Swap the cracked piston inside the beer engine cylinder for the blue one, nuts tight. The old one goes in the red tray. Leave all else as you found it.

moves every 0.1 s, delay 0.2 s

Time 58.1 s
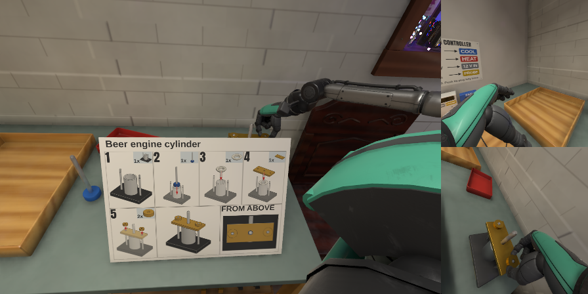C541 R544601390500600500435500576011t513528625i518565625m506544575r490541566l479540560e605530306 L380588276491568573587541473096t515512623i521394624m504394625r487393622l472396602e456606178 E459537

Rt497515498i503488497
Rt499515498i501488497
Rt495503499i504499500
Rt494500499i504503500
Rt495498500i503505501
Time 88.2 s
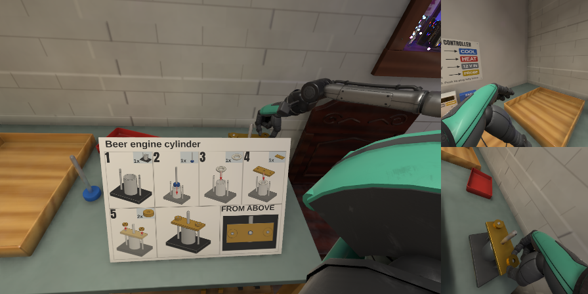C541 R544603387500600500435500576011t513528624i516565625m507543572r490540564l478540558e605532303 L380590271491568573587541473096t515512623i521394624m504394625r487393622l472396602e456608174 E459537

Rt497513498i505488497
Rt498514498i504488497
Rt499515498i503488497
Rt501515498i501488497
Rt497504500i503498500
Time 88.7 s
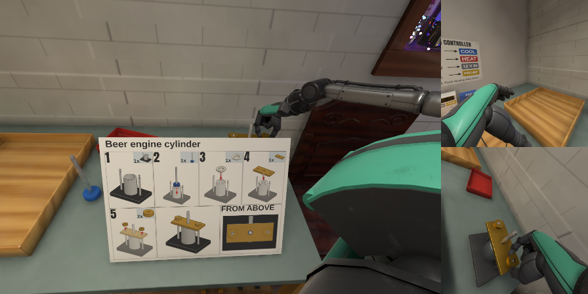C541 R544601390500600500435500576007t505531624i525561625m507543572r490540564l478540558e605530306 L380588276491568573587541473096t515512623i521394624m504394625r487393622l472396602e456606178 E459537

Rt497501500i503501500
Rt496498500i504504500
Rt499498500i502505500
Rt504494500i496507500
Rt511492500i489508500
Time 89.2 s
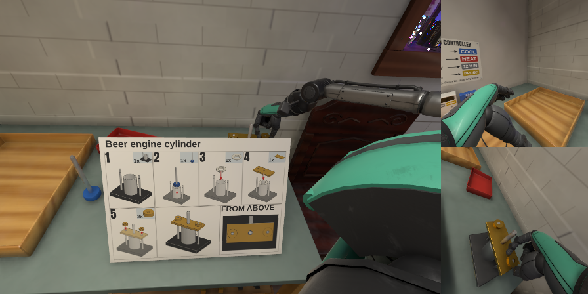C541 R544601391500600500435500576005t498532624i531560625m507543572r490540564l478540558e605530306 L380588276491568573587541473096t515512623i521394624m504394625r487393622l472396602e456606178 E459537

Rt515493500i485507500
Rt513497499i489502500
Rt508504499i494496500
Rt504510498i499490498
Rt501513498i500487498
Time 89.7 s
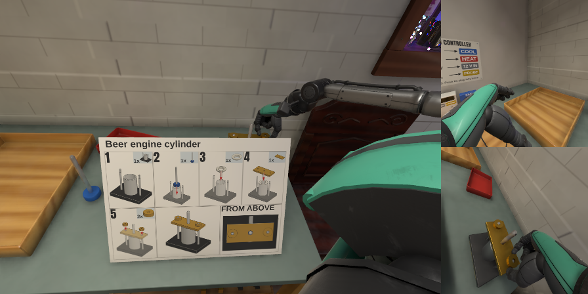C541 R544603387500600500435500576016t514525624i516569625m507543572r490540564l478540558e605532303 L380590271491568573587541473096t515512623i521394624m504394625r487393622l472396602e456608174 E459537

Rt498511498i501488497
Ri502489498
Rt497511498i504489497
Rt497512498i505488497
Rt496513498i505488497
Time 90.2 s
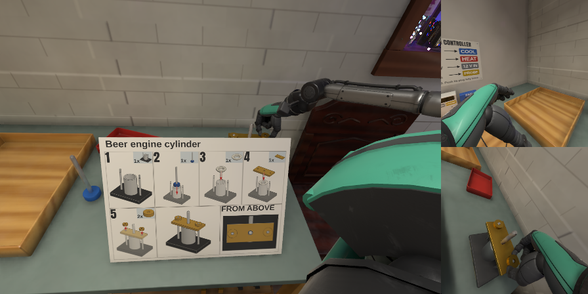C541 R544601390500600500435500576011t513528624i516565625m507543572r490540564l478540558e605530306 L380588276491568573587541473096t515512623i521394624m504394625r487393622l472396602e456606178 E459537

Rt497514498i504488497
Rt498514498i503488497
Rt500514498i502488497
Rt502514498i500488497
Rt498502500i504499500
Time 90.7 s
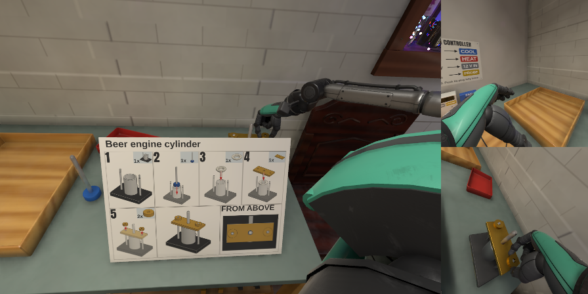C541 R544601390500600500435500576005t503532624i525561625m507543572r490540564l478540558e605530306 L380588276491568573587541473096t515512623i521394624m504394625r487393622l472396602e456606178 E459537

Rt497499500i505503500
Rt497497500i504504500
Rt501495500i499506500
Rt508492500i492508500
Rt514492500i486508500
